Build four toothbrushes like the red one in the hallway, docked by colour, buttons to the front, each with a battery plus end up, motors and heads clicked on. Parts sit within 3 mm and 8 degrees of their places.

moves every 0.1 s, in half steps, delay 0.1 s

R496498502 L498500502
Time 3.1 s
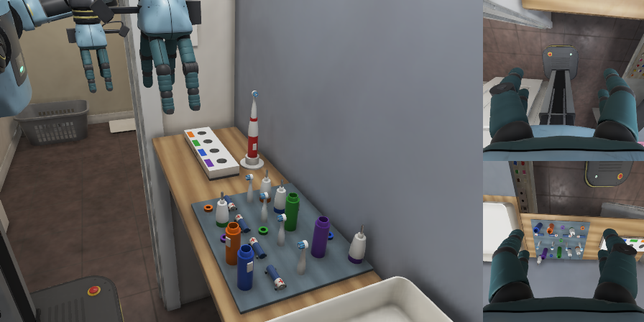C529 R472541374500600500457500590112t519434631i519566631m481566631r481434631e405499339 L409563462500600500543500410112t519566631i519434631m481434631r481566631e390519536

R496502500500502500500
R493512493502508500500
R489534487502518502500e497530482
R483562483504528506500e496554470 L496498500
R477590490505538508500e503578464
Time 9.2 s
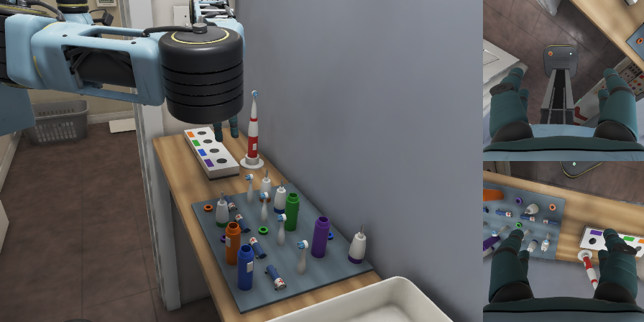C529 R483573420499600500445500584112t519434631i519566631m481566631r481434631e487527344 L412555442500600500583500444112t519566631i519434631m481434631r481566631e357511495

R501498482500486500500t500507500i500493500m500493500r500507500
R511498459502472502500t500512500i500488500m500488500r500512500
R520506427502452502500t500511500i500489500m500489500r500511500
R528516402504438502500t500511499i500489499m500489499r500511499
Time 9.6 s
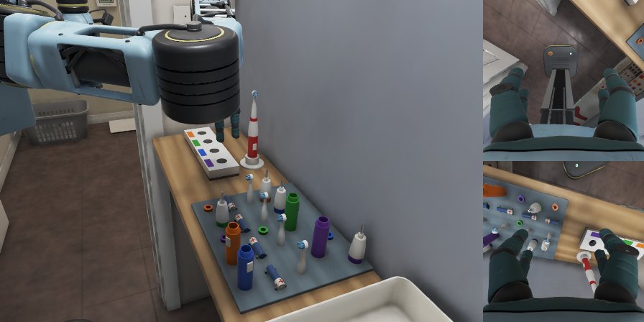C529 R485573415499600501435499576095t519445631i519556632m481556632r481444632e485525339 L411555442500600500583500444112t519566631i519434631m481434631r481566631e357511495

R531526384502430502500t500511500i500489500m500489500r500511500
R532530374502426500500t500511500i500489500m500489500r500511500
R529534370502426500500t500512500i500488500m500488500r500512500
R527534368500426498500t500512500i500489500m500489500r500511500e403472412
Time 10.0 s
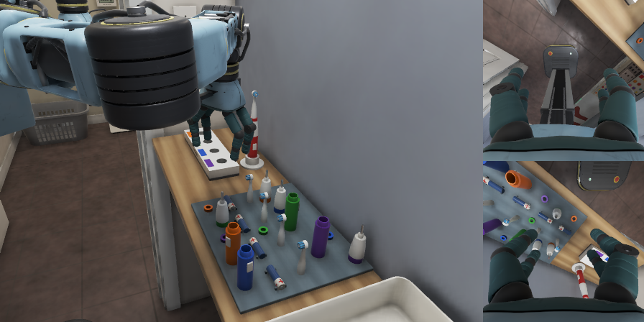C529 R491578397497600502411497546069t519458631i519544631m481544631r481456631e472520322 L411555442500600500583500444112t519566631i519434631m481434631r481566631e357511495

R525534366500426498500t500512500i500489500m500489500r500511500
R523534365498426496500t500510500i500488500m500488500r500512500
R518534371498426496500t500505500i500494500m500494500r500506500
R514536383498430496500t500503500i500495500m500495500r500505500
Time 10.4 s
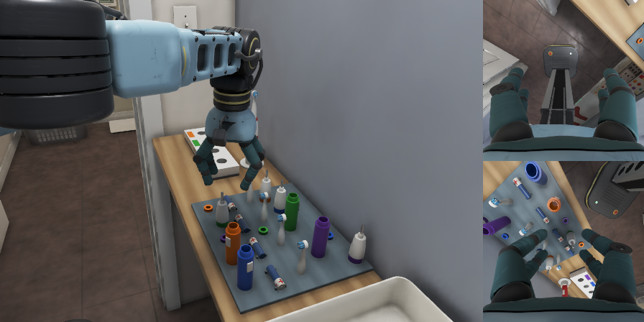C529 R495584376498600501400498508045t519471631i519531631m481531631r481469631e457516311 L411555442500600500583500444112t519566631i519434631m481434631r481566631e357511495

R507540410498442496500t500504499i500494499m500494499r500506499
R505540440498456496500t500513497i500481495m500481495r500519495
R501530468498472498500t500505499i500493498m500493498r500507498
Rt500497501i500503501m500503501r500497501
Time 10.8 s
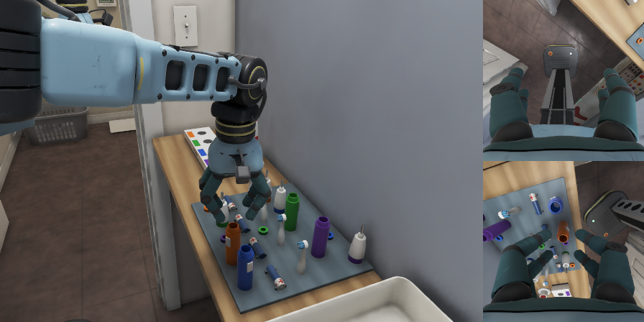C529 R497590364500600501402500481024t519480629i519519629m481519629r481481629e450514307 L411555442500600500583500444112t519566631i519434631m481434631r481566631e357511495

Ri500508502m500508502r500492502
Rt500495501
hold
hold
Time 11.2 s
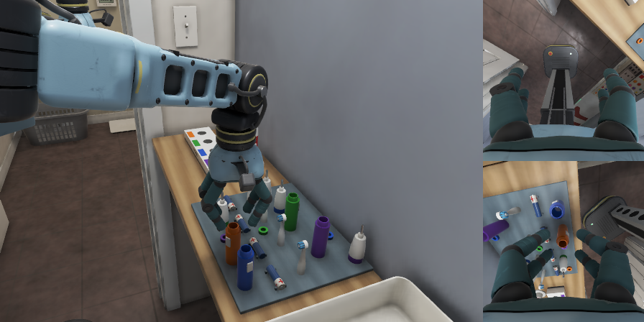C529 R497591364500600500402500478038t519473631i519527631m481527631r481473631e450514307 L411555442500600500583500444112t519566631i519434631m481434631r481566631e357511495

R498504500498506498500
R500512500498512498500
R498524500
R498536500500508500500
R498546500
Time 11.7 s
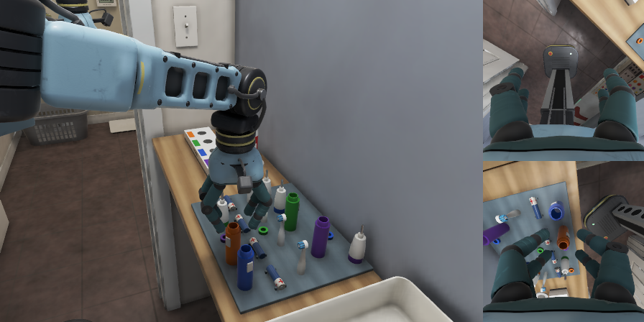C529 R497594364500600500402500483038t519473631i519527631m481527631r481473631e451514308 L411555442500600500583500444112t519566631i519434631m481434631r481566631e357511495

R498550498e518512505
R496546498
R496536500
R496522500
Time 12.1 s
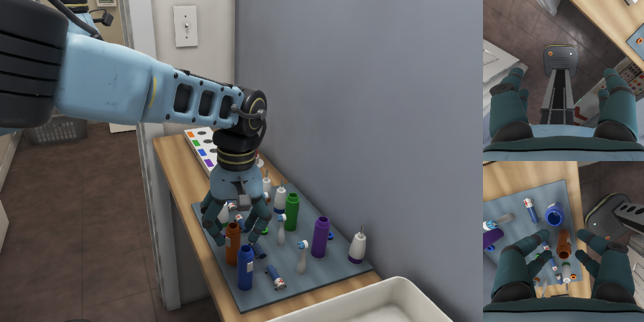C529 R497601363500600500401500484038t519473631i519527631m481527631r481473631e454515309 L411555442500600500583500444112t519566631i519434631m481434631r481566631e357511495

hold
hold
hold
hold
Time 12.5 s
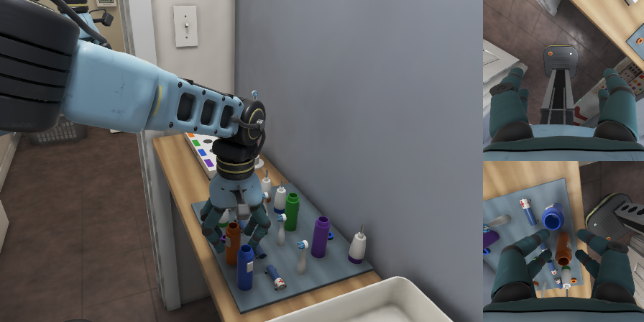C529 R497603363500600500401500484038t519473631i519527631m481527631r481473631e454515309 L411555442500600500583500444112t519566631i519434631m481434631r481566631e357511495

Rm500496501r500504501
Rm500491498r500509498
Rm500491498r500509498
Rm500491498r500509498
Rm500491497r500509497
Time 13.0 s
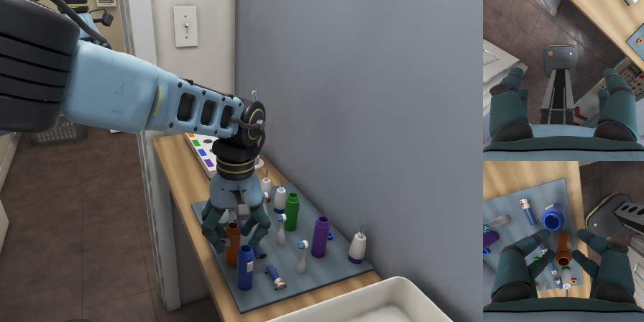C529 R497604363500600500401500484038t519473631i519527631m481520630r481480630e454515309 L411555442500600500583500444112t519566631i519434631m481434631r481566631e357511495

Rm500491497r500509497
hold
hold
hold
R498470500
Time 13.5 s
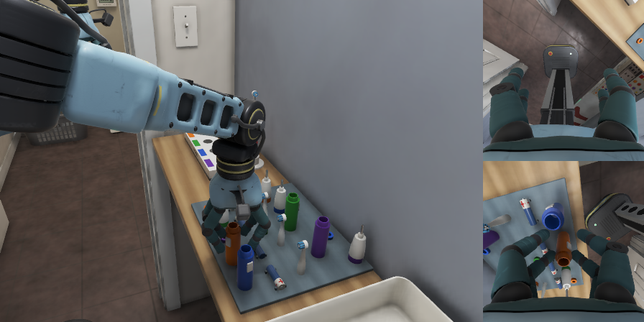C529 R497604363500600500401500484038t519473631i519527631m481519630r481481630e454515309 L411555442500600500583500444112t519566631i519434631m481434631r481566631e357511495

R500442506500502500500
R506418531500508500500
R511410563498518502500
R514420599498524504500
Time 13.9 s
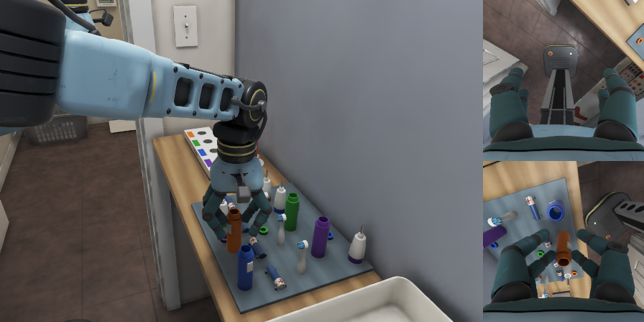C529 R498593367500600499401500487038t519473631i519527631m481519630r481481630e454515309 L411555442500600500583500444112t519566631i519434631m481434631r481566631e357511495

R512436625498526506500e596532554
R505452641498526506500e608540573
R498464648498524506500
R488474650498524504500
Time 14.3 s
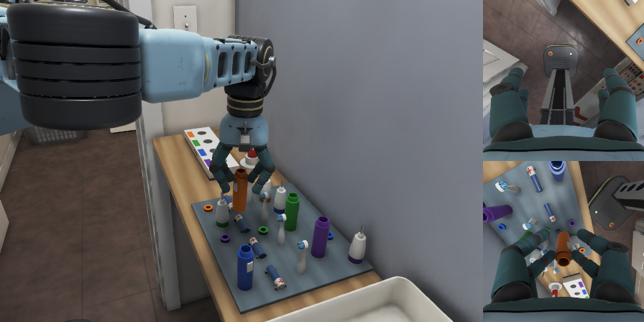C529 R500585388496600498400497501038t519473631i519527631m481519630r481481630e470520320 L412555442500600500583500444112t519566631i519434631m481434631r481566631e357511495

R482480651498522502500
R476486651500520502500
R472490650500518502500
R466496650500518500500
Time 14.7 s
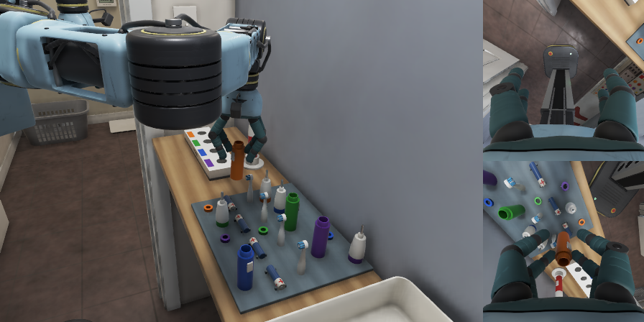C529 R497582411494600496401495513038t519473631i519527631m481519630r481481630e484526338 L411555442500600500583500444112t519566631i519434631m481434631r481566631e357511495

R462498647500516500500
R458500647502514498500
R456502647502514498500e525524640
R452504645502512498500e513520639
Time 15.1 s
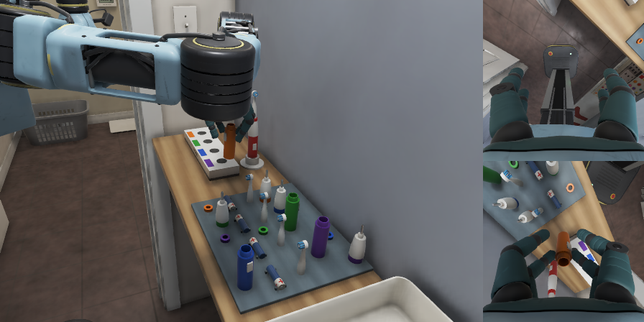C529 R491582435494600496402495521038t519473631i519527631m481519630r481481630e491532360 L411555442500600500583500444112t519566631i519434631m481434631r481566631e357511495

R450506644502510496500e502512643
R448508642502510496500e491512642
R446508642504510496500
R444510642504508494500
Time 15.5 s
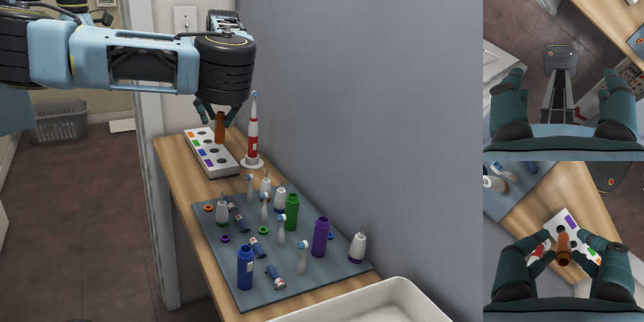C529 R483584458495600497404496527038t519473631i519527631m481519630r481481630e490534383 L411555442500600500583500444112t519566631i519434631m481434631r481566631e357512495

R443514640504508494500
R443516640504506494500
R441518638505506492500
R443524632507508493500
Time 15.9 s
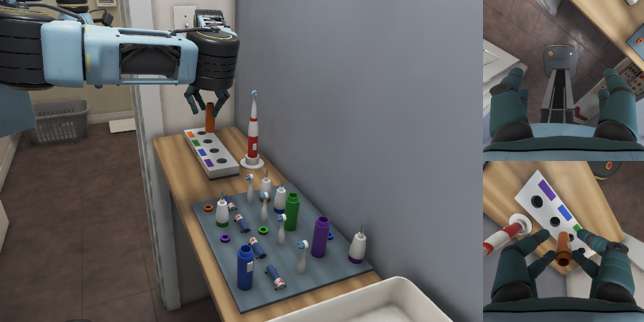C529 R474586480497600498405498531038t519473631i519527631m481519630r481481630e482535404 L411555442500600500583500444112t519566631i519434631m481434631r481566631e358512494

R446532620507508493500
R461542589504508494500
R473548558504506496500
R488540527
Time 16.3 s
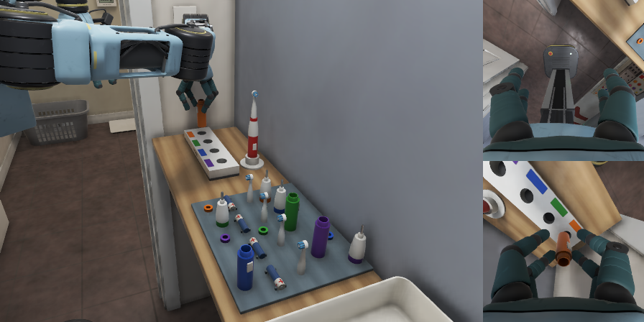C529 R466592496499600499406500535038t519473631i519527631m481519630r481481630e470537419 L411555442500600500583500444112t519566631i519434631m481434631r481566631e358512494

hold
R500510502
hold
hold
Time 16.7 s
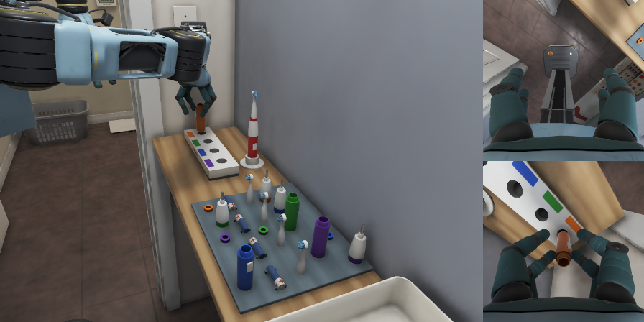C529 R466595498500600501407500536038t519473631i519527631m481519630r481481630e468538420 L411555442500600500583500444112t519566631i519434631m481434631r481566631e357512494

hold
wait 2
R500498496
hold
R500498496
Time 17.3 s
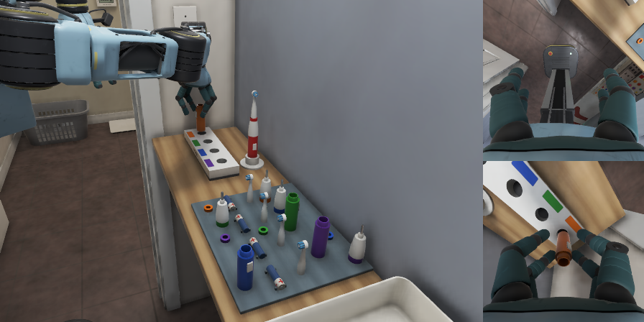C529 R466595498500600501407500536038t519473631i519527631m481519630r481481630e468538420 L411555442500600500583500444112t519566631i519434631m481434631r481566631e357512494

hold
hold
R498504496500502498500
R500510496
R500516496
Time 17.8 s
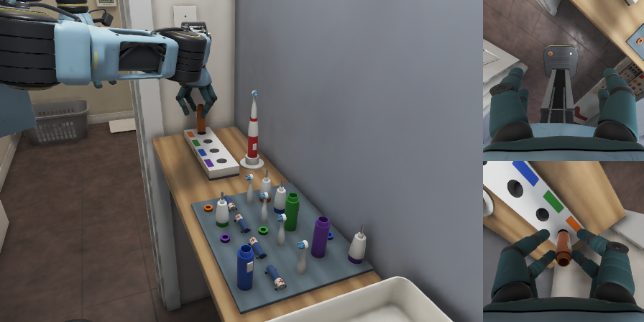C529 R466596497500600501407500536038t519473631i519527631m481519630r481481630e468538420 L411555442500600500583500444112t519566631i519434631m481434631r481566631e357512494

R498518496
R498524498
R498530498
R498532498e492506503
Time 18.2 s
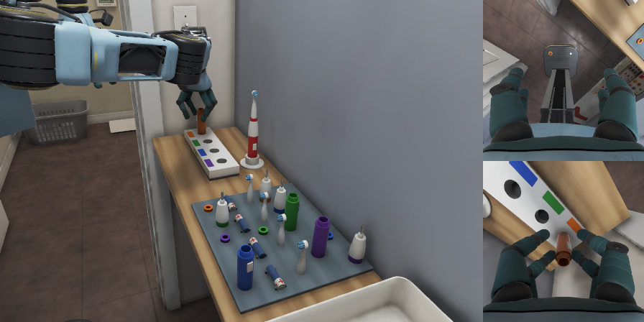C529 R466600497500600501407500537038t519473631i519527631m481519630r481481630e468540420 L411555442500600500583500444112t519566631i519434631m481434631r481566631e357512494

R498530496
R498520498
hold
R498502498502500500500
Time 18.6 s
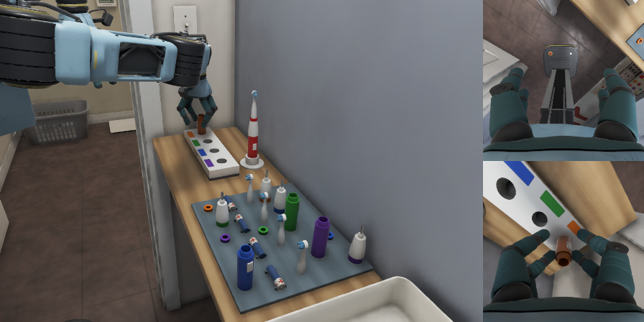C529 R466604497501600501407500537038t519473631i519527631m481519630r481481630e467541420 L411555442500600500583500444112t519566631i519434631m481434631r481566631e357511495

hold
R498500498
hold
Rm500506500r500494500
Rm500505500r500495500
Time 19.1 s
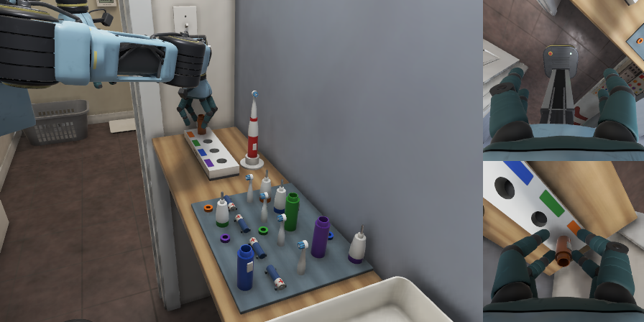C529 R466604497500600502407500537038t519473631i519527631m481520629r481480630e468541420 L411555442500600500583500444112t519566631i519434631m481434631r481566631e357511495

Rm500505499r500495499
Rm500507500r500493500
Rm500505501r500495501
hold
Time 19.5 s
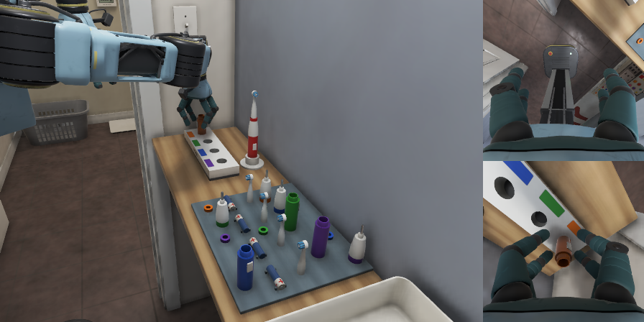C529 R466604497500600501407500537038t519473631i519527631m481527629r481473630e468541420 L411555442500600500583500444112t519566631i519434631m481434631r481566631e357511495

hold
Rm500500501r500500501
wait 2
R498472498m500499500r500501500
R499448492500498502500
R505440460497488510500r500501500
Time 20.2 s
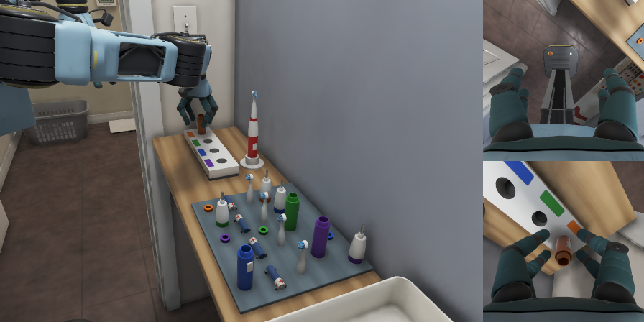C529 R466601497500600502407500536038t519473631i519527631m481528631r481472631e469540420 L411555442500600500583500444112t519566631i519434631m481434631r481566631e357511495

R510452421495478518500
R521470385494474524500
R527484364496472528500
R530492354496474528500
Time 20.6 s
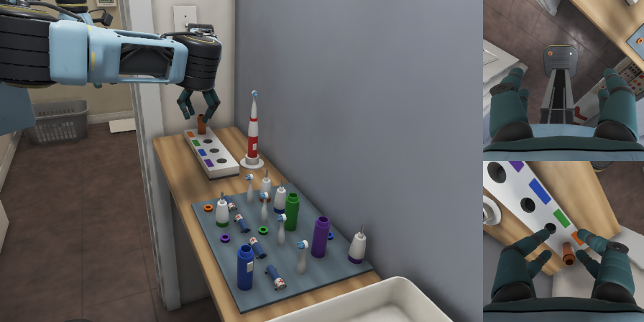C529 R469595483490599499404491525038t519473631i519527631m481528631r481472631e479539407 L411555442500600500583500444112t519566631i519434631m481434631r481566631e357511495

R532496352496476526500
R530498352494478522500e547500371
R532498352497480518500e537494369
R532498352497482516500e527488368
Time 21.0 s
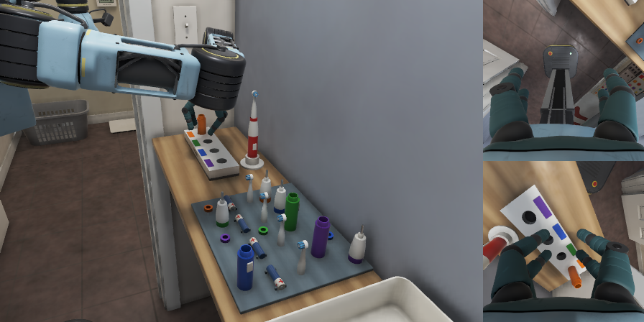C529 R475594460479598496403479513038t519473631i519527631m481528631r481472631e488540386 L411555442500600500583500444112t519566631i519434631m481434631r481566631e357511495

R532498352497484514500e517486369
R532498352499484510500e507480368
R532498352499486508500e498470371
R532496352500486506500
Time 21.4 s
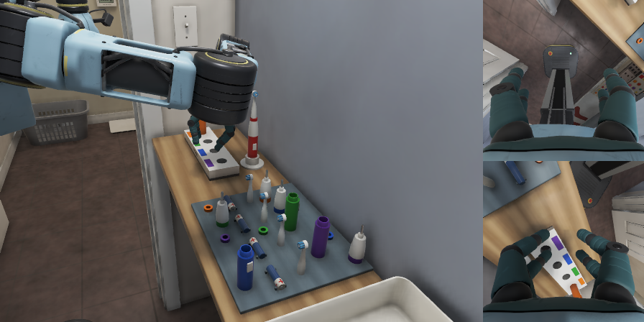C529 R481594437473596494404474505038t519473631i519527631m481528631r481472631e491537364 L412555442500600500583500444112t519566631i519434631m481434631r481566631e357511495

R532496352500488504500
R532494354502488500500
R534496352502490498500
R532494352502490494500
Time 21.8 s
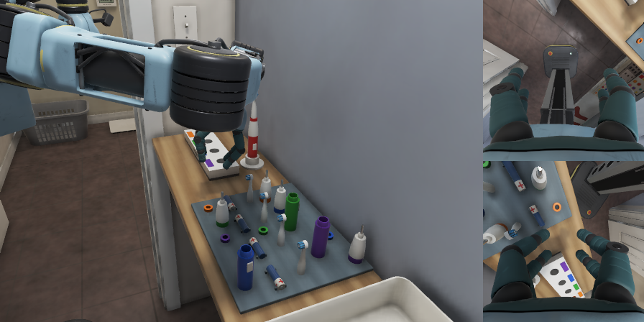C529 R487594415473596494404473499038t519473631i519527631m481528631r481472631e487530343 L411555442500600500583500444112t519566631i519434631m481434631r481566631e357511495

R532494352503492492500
R532492354503492490500
R532492354503492488500
R530492354503494486500
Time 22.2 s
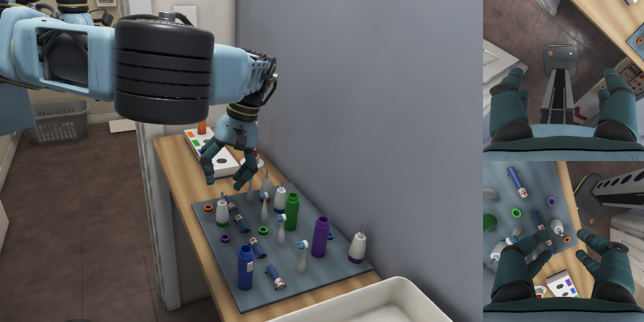C529 R493593392478597495403478494038t519473631i519527631m481528631r481472631e476520326 L411555442500600500583500444112t519566631i519434631m481434631r481566631e357511495

R528492354503494482500
R528492354504496480500e399450430
R526492356504494478500e395458437
R525494362504496478500
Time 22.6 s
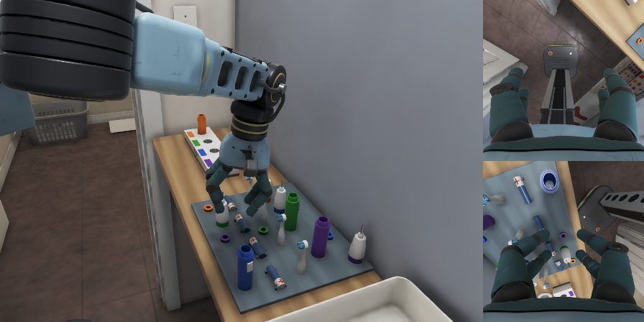C529 R498592369488599498401488491038t519473631i519527631m481528631r481472631e460511313 L411555442500600500583500444112t519566631i519434631m481434631r481566631e357511495

R520498373504496478500
R514508397503496482500
R510518427501498486500
R504518456
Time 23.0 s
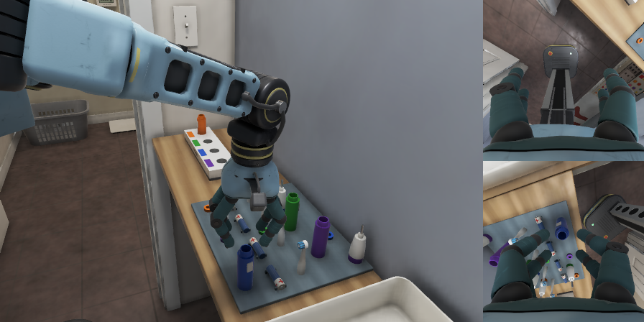C529 R502593351498600500401498488038t519473631i519527631m481528631r481472631e448508308 L411555442500600500583500444112t519566631i519434631m481434631r481566631e357512495

hold
hold
R498500498500500498500
hold
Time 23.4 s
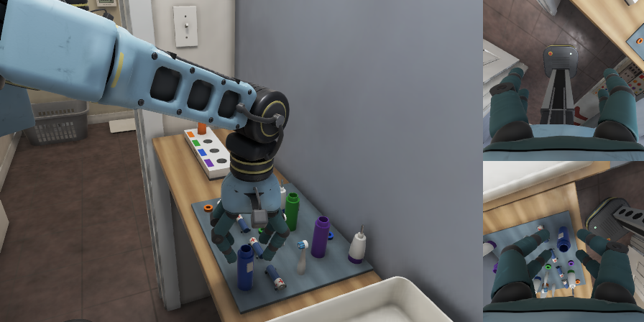C529 R503595349500600500401500488038t519473631i519527631m481528631r481472631e446508308 L412555442500600500583500444112t519566631i519434631m481434631r481566631e357512495

hold
R498518500500502500500
R498536500
R498546498500502500500
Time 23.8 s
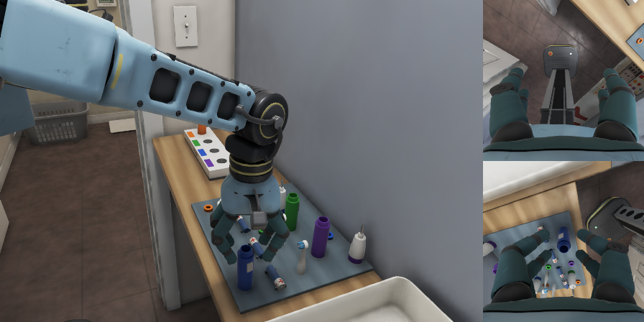C529 R503597349500600500401500489038t519473631i519527631m481528631r481472631e447508308 L411555442500600500583500444112t519566631i519434631m481434631r481566631e357512495

R498544498
R496530500
hold
hold
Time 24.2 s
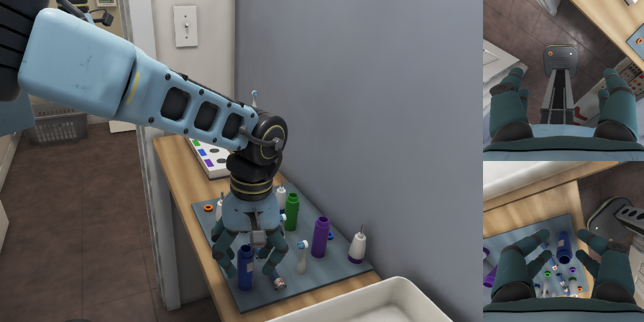C529 R503603349500600500401500489038t519473631i519527631m481528631r481472631e450509309 L412555442500600500583500444112t519566631i519434631m481434631r481566631e357512495

hold
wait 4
R496498502
hold
hold
